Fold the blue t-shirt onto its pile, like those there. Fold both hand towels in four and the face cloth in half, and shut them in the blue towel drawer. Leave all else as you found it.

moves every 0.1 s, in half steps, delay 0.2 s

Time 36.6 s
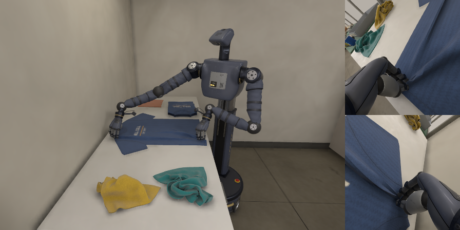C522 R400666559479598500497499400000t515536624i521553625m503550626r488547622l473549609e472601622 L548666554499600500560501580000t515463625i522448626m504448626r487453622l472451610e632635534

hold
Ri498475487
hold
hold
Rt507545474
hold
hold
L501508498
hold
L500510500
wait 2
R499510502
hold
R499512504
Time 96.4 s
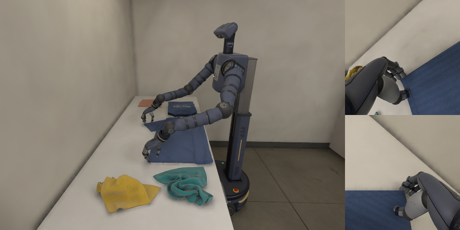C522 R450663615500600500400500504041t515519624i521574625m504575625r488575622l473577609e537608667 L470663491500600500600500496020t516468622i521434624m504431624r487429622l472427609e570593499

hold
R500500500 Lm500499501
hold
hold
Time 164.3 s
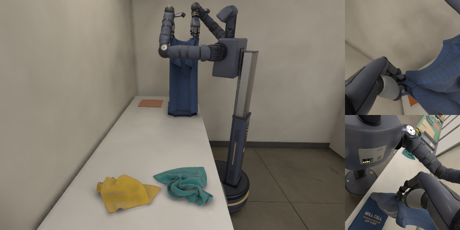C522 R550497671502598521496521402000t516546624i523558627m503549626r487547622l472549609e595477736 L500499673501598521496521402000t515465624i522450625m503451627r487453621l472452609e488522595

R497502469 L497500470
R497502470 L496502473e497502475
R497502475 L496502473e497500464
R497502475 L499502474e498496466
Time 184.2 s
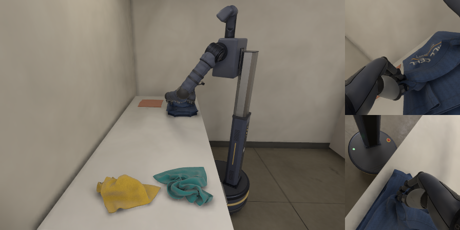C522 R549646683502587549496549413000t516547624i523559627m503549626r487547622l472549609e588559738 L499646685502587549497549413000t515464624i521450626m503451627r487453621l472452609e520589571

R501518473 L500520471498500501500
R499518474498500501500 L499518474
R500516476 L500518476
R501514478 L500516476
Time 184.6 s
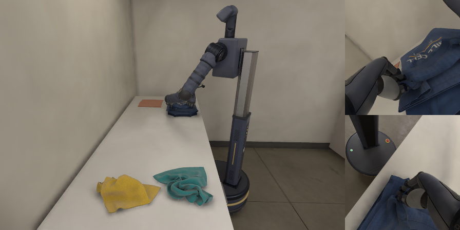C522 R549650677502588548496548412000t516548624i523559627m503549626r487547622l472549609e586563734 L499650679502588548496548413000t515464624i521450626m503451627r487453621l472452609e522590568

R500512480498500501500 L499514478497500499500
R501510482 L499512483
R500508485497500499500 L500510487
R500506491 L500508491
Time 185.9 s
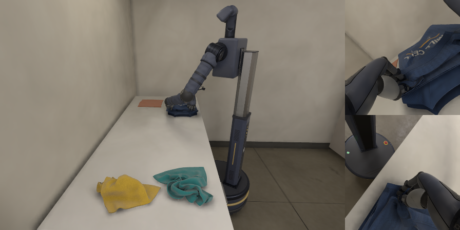C522 R549653672502589546496546411000t516548624i523559627m503549626r487547622l472549609e585566731 L499653674502588547496547412000t515465624i521450626m503450627r487453621l472452609e525591565

R498506505472500502500 L498508501468500502500t506457475e414434519
R498506505471500500500e528498522 L500510500470500501500e418430528
R501504502480500500500 L498508496480500500500
R500502500
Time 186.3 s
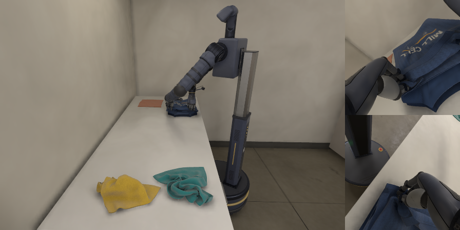C522 R549654672501596529496529404000t516548624i523559627m503549626r487547622l472549609e591566735 L499654675501596529495529404000t516465624i521450626m503451627r487453621l472452609e509579569

hold
hold
L499508494
L498500501500500500500
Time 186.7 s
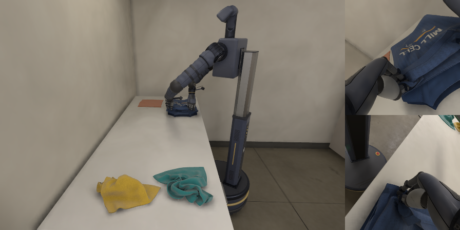C522 R549654672501597526496526404000t516548624i523559627m503549626r487547622l472549609e592566736 L499654674501596526495527404000t516465624i521450626m503451627r487453621l472452609e507577570

hold
hold
hold
L500500500
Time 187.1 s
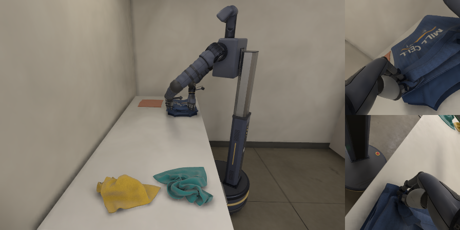C522 R548654672501597526496526404000t516548624i523559627m503549626r487547622l472549609e592566736 L499654674501596527495527404000t516465624i521450626m503451627r487453621l472452609e507577570

hold
hold
hold
L499502498
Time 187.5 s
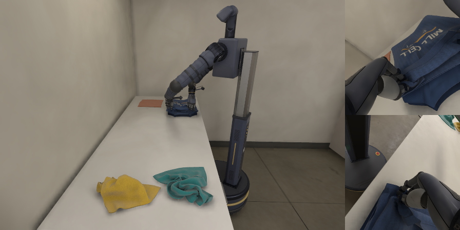C522 R548654672501597526496526404000t516548624i523559627m503549626r487547622l472549609e592566736 L499653675501596527495527404000t516464624i521450626m503451627r487453621l472452609e507576570

Rt505537477i496474488m503488493r500503500l500502501 L499502498500500500500t505461479i497524487m502512492r500497501l500497501
Rt501513492i497491495m501505498r499512501l497513502 Lt502481492i499503498m501495498r500490501l497488502
Rt499478501i498514499m500524501r498530502l498526502 Lt500510500i500478502m500474501r499474502l498475502
Rt500468502i498518499m502532500r499529501l501528500 Lt499525501i500473501m498467501r499467501l501469499
Rt499458501i499523499m502527499r501522499l502520498 Lt499531501i500472498m500474498r501477499
Rt499466497i499518498m502516498r502509498l502509498 Lt499520500i499478496m500489497r501488498
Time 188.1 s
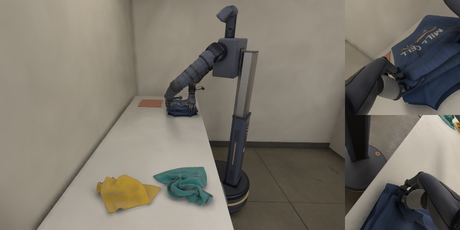C522 R549655672501597526496526404007t516542623i521565626m502562626r486567624l469567612e592566736 L498654674501596527495527404013t516465623i521439627m504435627r487436623l469434612e507576570

Rt499477496i499513498m502509499r501505498l501506499 Lt500506499i499485495m500498498l501496499
Rt500487497i500503500m501506500l501504499 Lt500499500i500497499m500501500
Rt500509501i500493501m500498500r500496500l501498499 Li501504502
Rt502532500i500482500m499491500 Li501506503
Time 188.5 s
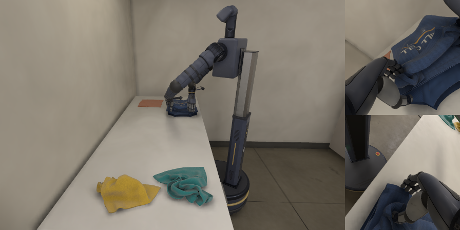C522 R548655672501597526496526403069t515501622i520587624m505584624r487582622l472583610e592566736 L498654674501596527495527404060t515490624i520412623m504417625r487418622l472416609e507576570

Rt503548493i500475496m500486498
Rt503542490i500478496m500487498r500498500l500498500
Rt502524492i500484496m500487498r500492500l500491500
Rt500504499i500492499m500489499r500486500l500486500
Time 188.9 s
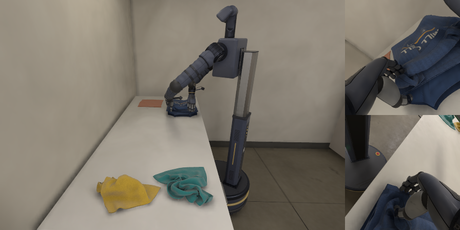C522 R549655672501597526496526404018t517537620i520566623m504573623r488577622l473579609e592566736 L498654674501596527495527404056t515489624i521418626m504418625r487418622l473416609e507576570

Rt499493504i500496500m500492500r500486500l500486500
Rt498487506i500499502m500497502r500489500l500490500
Rt499488505m500499502r500493500l500493500
R500500500t499491504m500499502r500495500l500495500
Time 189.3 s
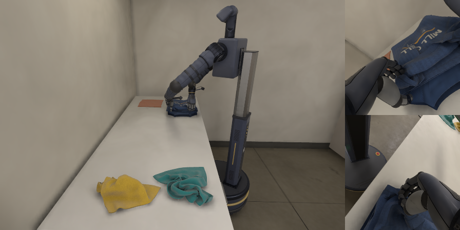C522 R549655671501597526496526404000t517545618i520557622m504561623r488563622l473565609e592566736 L498654674501596527495527404055t515488624i521418626m504418625r487418622l473416609e507576570

Rt500495502m500498501r500496500l500496500
Rt500496501r500497500l500497500
Ri500500501r500497500
Rl500498500
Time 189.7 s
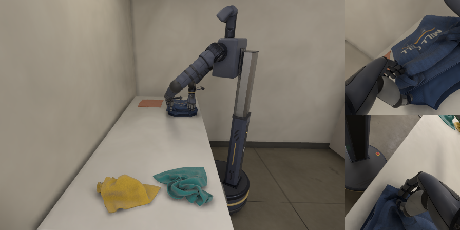C522 R548655671501597526496526404011t516534623i520559624m504560625r487557622l472558609e592566736 L498654674501596527495527404055t515488624i521418626m504418625r487418622l473416609e507576570

Rt500498501
Rm500499500
hold
Rr500499499l500499500
hold
R500494500498500501500m500499500r500499500 L502500499496500500500
R500486500496500500500 L503498497491500500500
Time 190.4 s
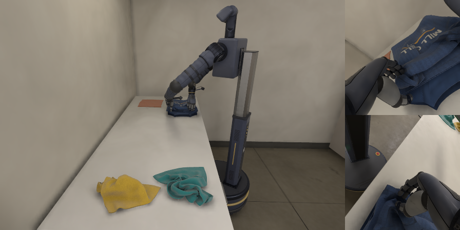C522 R548655671501597526496526404013t515531624i520559625m504559625r487554621l472555609e592566736 L498654674501596527495527404055t515488624i521418626m504418625r487418622l473416609e507576570

R500482500494500501500r500499500 L502492499491500500500
R500482500494500501500i501499500 L503486501493500499500
R500482500493500499500 L503484501494500501500e488484503
R500480500493500499500t500501500 L500482500494500501500
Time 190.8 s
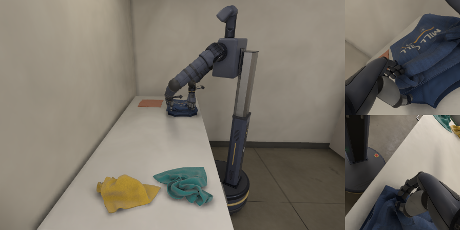C522 R548651671500598522496522403013t515531624i521559625m504558625r487553622l472555609e593565738 L499652674502598521495521402055t515488624i521418626m504418625r487418622l473416609e505574571

R500480500494500501500t499496500i500509500m500510500r500515500l500511500 L500484500492500502500
R500482500494500501500t499487500i500518500m500518500r500520500l500520501 L501484502491500500500
R500482500494500501500t500481500i500522500m500517500r500523500l500525501 L502482504493500499500
R500484500494500501500t500485500m500515500l500516500 L501484502494500501500
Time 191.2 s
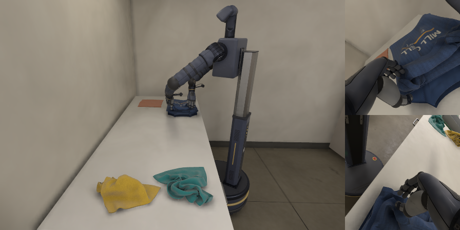C522 R548647671501598517496517402025t515527624i521566625m504567625r487565622l472565610e595563740 L499649674501599515495516401055t515488624i521418626m504418625r487418622l473416609e503571571

R500490500r500511500l501510499 L500490500
hold
hold
Rr500501500l500501500
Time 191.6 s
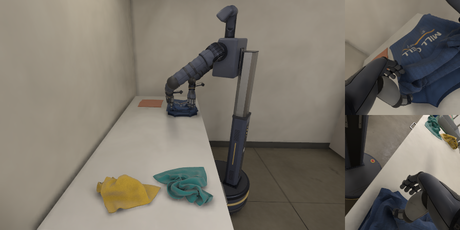C522 R548645671500599514496514401055t515512624i521581625m504581625r487582622l473583609e596562741 L499646674501599513495513401055t515488624i521418626m504418625r487418622l473416609e502571571

hold
hold
L502500499
L501502497
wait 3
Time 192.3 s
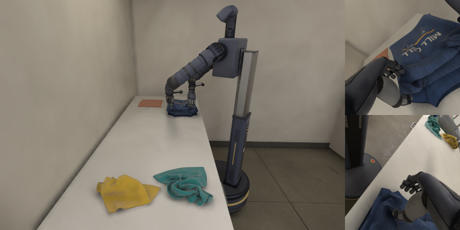C522 R548645671500599515496515401055t515511624i521581625m504582625r487582622l473584609e596562741 L499647674501599513495513401055t515488624i521418626m504418625r487418622l473416609e502571571

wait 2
R496494511488500499500 L511494510489500501500
R492490521478500499500 L521490521480500500500
R489488529475500503500 L524486529477500502500
R490490531475500503500 L523486527477498502500
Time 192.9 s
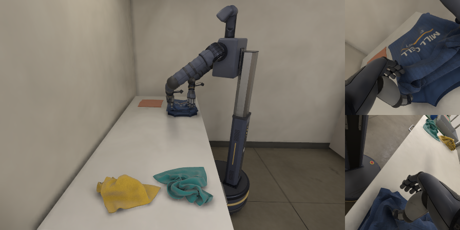C522 R547644672501600507496507400055t515511624i521581625m504582625r487582622l473584609e598563742 L501646675501600506495506400055t515488624i521418626m504418625r487418622l473416609e502571575

R488490527476500500500 L524486524477498502500
R489490525476500500500 L523486522477500502500
R489490525476500500500 L523486522476500500500
R488490527476500500500 L522486525476500500500
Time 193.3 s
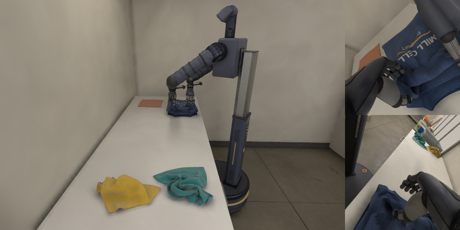C522 R545642678500599488496488401055t515511624i521581625m504582625r487582622l473584609e605565743 L506643680500599488496488401055t515488624i521418626m504418625r487418622l473416609e501570585

R488490527477500502500 L523488527477500502500
R491494524477502502500 L522492523478500501500
R496510515 L515506513485500500500
R497524503496500500500 L506524504
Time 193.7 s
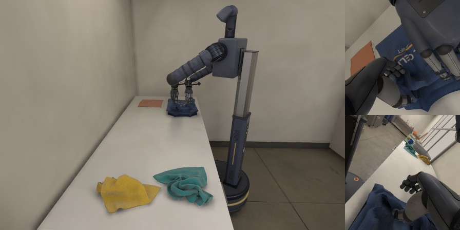C522 R543639683499596471496471405055t515511624i521581625m504582625r487582622l473584609e608568742 L511641685499596471496471404055t515488624i521418626m504418625r487418622l473416609e502569598

R498530496 L499532498
R500532496e489510490 L499532498
R500534500 L499532498
R500530500 L501530497
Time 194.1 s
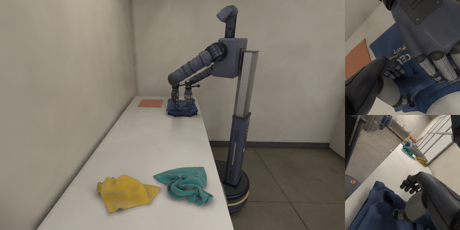C522 R543646683499595468496468405055t515511624i521581625m504582625r487582622l473584609e607571740 L511646685499595468496468405055t515488624i521418626m504418625r487418622l473416609e504571601

R500518487 L500518485
R500506471 L500506471
R498500461 L498500461e487494466
R499498459 L498500461
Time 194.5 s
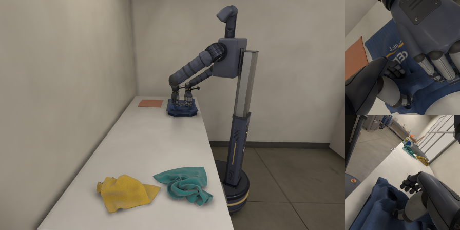C522 R542650681499595469496469405055t515511624i521581625m504582625r487582622l473584609e606574738 L511650682499595469496469405055t515488624i521418626m504418625r487418622l473416609e505572598

R499498463 L497500464
R499500465 L499500465
R498502468 L500500467
R498504468 L500504467
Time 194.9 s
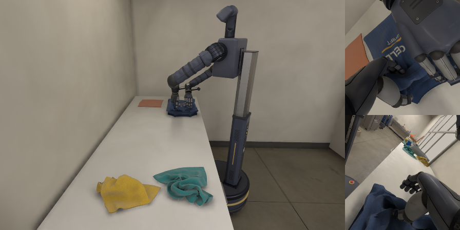C522 R542650672499595469496469405055t515511624i521581625m504582625r487582622l473584609e604575736 L511650674499595469496469405055t515488624i521418626m504418625r487418622l473416609e503571591

R498504468 L498506468
R498504468 L498506468
R500504467e488502492 L498504468
R499504470 L498504468
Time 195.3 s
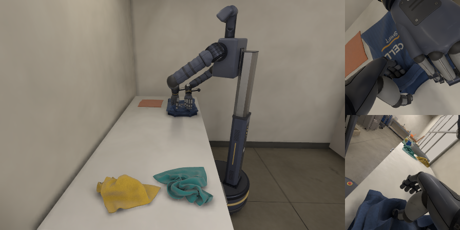C522 R542650666499595469496469405055t515511624i521581625m504582625r487582622l473584609e603576734 L511651668499595469496469405055t515488624i521418626m504418625r487417622l473416609e502571586

R498502472 L499504470
R498502472 L498504472
R498502472 L499504474
R499504474 L499504474
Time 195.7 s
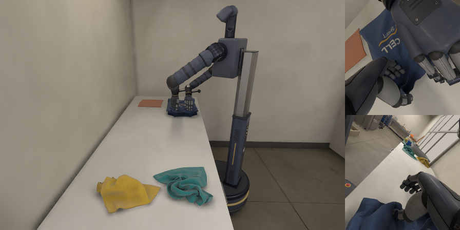C522 R541651659499595469496469405055t515511624i521581625m504582625r487582622l473584609e600578731 L510652661499595469496469405055t515488624i521418626m504418625r487417622l473416609e502571578

R501504473 L498502472
R501502473 L498500472
R506494471504500500500 L492494473504500500500
R511484471508500498500 L486486474509500500500
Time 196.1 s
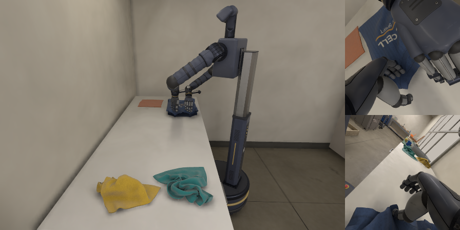C522 R541652654499595469496469405055t515511624i521581625m504582625r487582622l473584609e599579730 L510653656499595469496469405055t515488624i521418626m504418625r487417622l473416609e502570575

R514480472509500500500 L483482473509500500500
R516480473509500500500t500501500 L483480473508500498500
R516480473508500498500e480478509 L483480473508500498500
R514480472508500498500e475476507 L484482474509500500500
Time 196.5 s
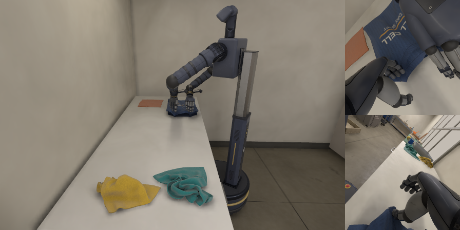C522 R544649647499597475496475403055t515511624i521581625m504582625r487582622l473584609e596576730 L507649649499597475496475403055t515488624i521418626m504418625r487417622l473416609e501567564

R515480471509500500500 L484482474511500499500
R516482473509500500500 L484482474508500498500e498474466
R509488485 L490488483
R502496495 L496496495502500499500
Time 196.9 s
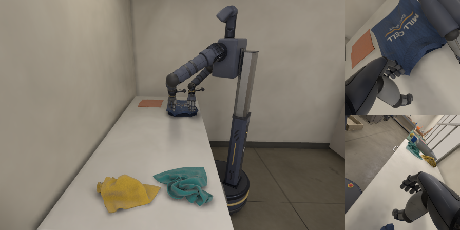C522 R547644642499598482495482402055t515512624i521581625m504582625r487582622l473584609e591571731 L503645644499598482496482402055t515488624i521418626m504418625r487417622l473416609e501562556

hold
hold
R508468523508512498500
R515438543514524496500
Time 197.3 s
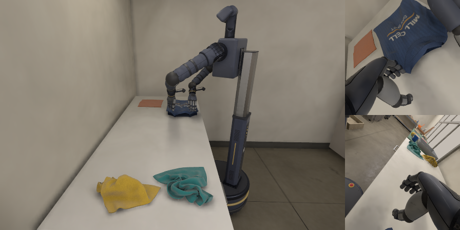C522 R548644641499598482495482402055t515512624i521581625m504582625r487582622l473584609e590571731 L503645643500598482496482402055t515488624i521418626m504418625r487417622l473416609e501561555

R518424553516530497500
R520426553516532497500 L503500501
R517424552515532495500
R518430553514530496500
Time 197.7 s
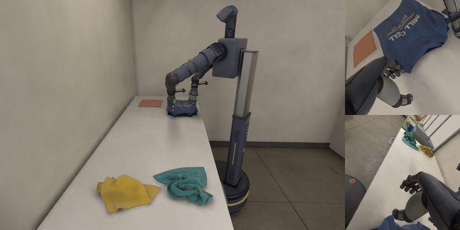C522 R551629652499600493475493403055t515512624i521581625m504582625r487582622l473584609e595558743 L503645643500598482496482402055t515488624i521418626m504418625r487417622l473416609e501561555

R522454567508530498500
R525482583501530502500
R529494592495528504500
R530496594495528504500
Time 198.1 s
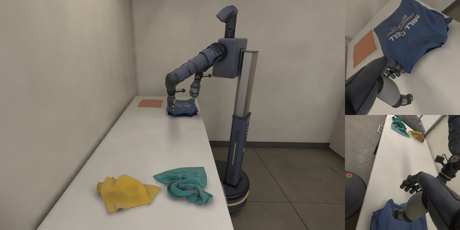C522 R555619666499600499454499411055t515512624i521581625m504582625r487582622l473584609e610551752 L503645643500598483496483402055t515488624i521418626m504418625r487417622l473416609e501561555

R529496592495528504500
R528494590497530503500
R526494591497530503500
R526494591495528504500
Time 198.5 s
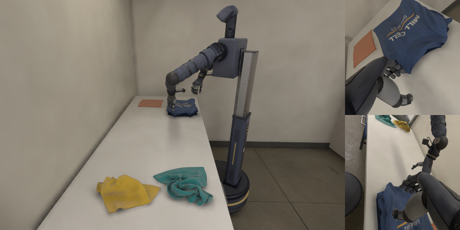C522 R562618687495600497436494423055t515512624i521581625m504582625r487582622l473584609e634544757 L503645644500598482496482402055t515488624i521418626m504418625r487417622l473416609e501561555

R527496593495528504500
R529496592497528503500
R528494590497528503500
R526494591495530504500
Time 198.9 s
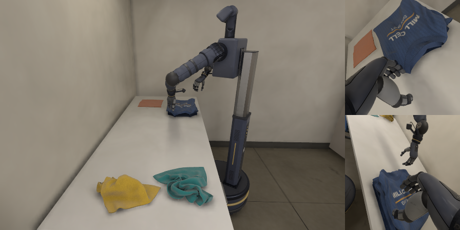C522 R567617706490599495422489439055t515512624i521581625m504582625r487582622l473584609e654536755 L503645643500598482496482402055t515488624i521418626m504418625r487417622l473416609e501561555

R526494591495530504500
R529496592497528503500
R529496592497528503500
R526494585497528503500
